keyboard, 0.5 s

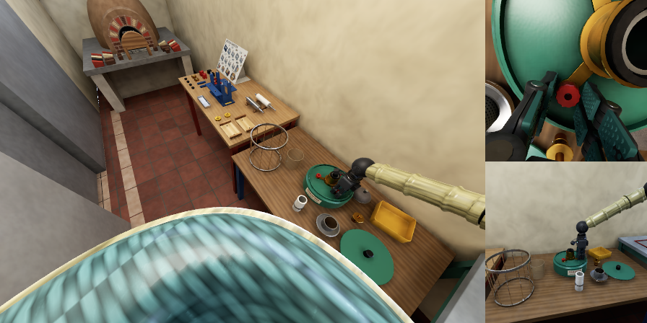R 524 805 407, 0 100 1, 88 0 47, 33. Base. Camera 1622, 0 79 61, 100 0 0

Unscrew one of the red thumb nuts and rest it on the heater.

> a6 e54
